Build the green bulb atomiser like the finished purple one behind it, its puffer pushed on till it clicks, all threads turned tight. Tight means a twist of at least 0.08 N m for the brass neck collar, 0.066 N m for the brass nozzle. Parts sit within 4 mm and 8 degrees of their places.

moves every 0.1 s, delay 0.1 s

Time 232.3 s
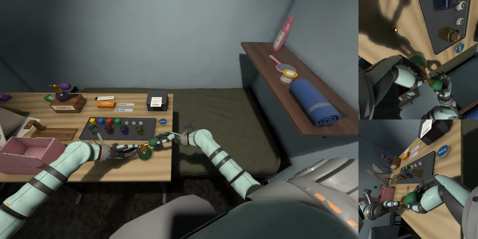C551 R477637336408496461466557575028t513517604i519556605m504558605e566623273 L455637327594501534501400499000t514467604i520455604m505454604e392598242 E476548

Rt504528491 L487495500510516519500t500508500i500493500m500493500
Ri499482493 L489494502511518521500t499513501i500487501m500487501
L490494503512519522500t499517501i500482501m500483501
Rt503527492i499482494m500491497 L491495502512519522500t499514501m501486501
L491496502512519522500t500509500
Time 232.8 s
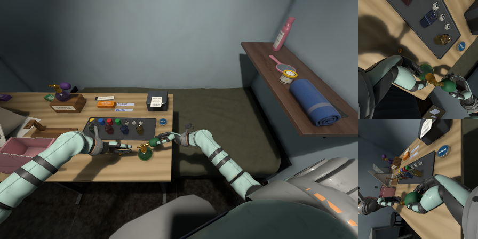C551 R477638336408495461465557575028t513517604i519556605m504558605e566623273 L448636326595529509531408476025t513479605i520442605m505442605e388590247 E476548

L491498501511519522500i500497500
L491499501511518522500
R500499499 L492501502512518522500i500499500
R500499499500500501500 L492502502512519522500
L492504502512519522500
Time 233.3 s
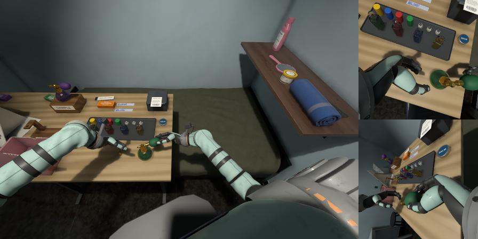C551 R477638336408495461465557575028t513516604i518557605m503558605e566623273 L442637327574566489550435443041t513488605i520434605m506433605e387584252 E476548

L493505502512519522500
L493505501512518522500
L493505500511518522500
L493506500511519522500
L493506501511518521500
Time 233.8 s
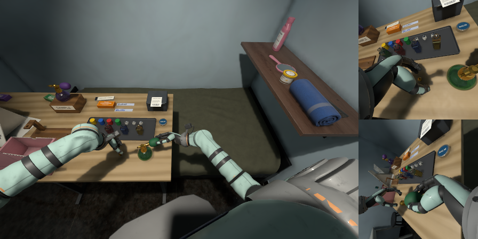C551 R477638336408494461465557575028t513516604i518557605m503558605e566623273 L436641328535593487543472414042t513488605i520433605m506433605e388583254 E476548

L494505500511516519500
L495504499509513515500
L496503499506509510500
R500499499t504527492 L498502499503505506500
hold
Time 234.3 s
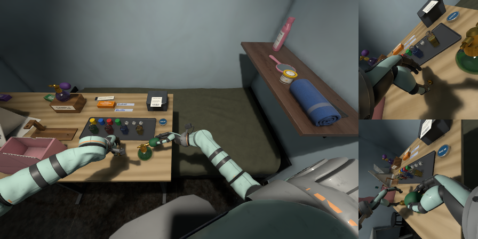C551 R477638336408494461465557575028t513516604i518557605m503558605e566623273 L432645329502600499522499403042t513488605i520433605m506433605e387584252 E476548

L500499499
hold
hold
L499507500t500495500i500505500m500505500
L498516500
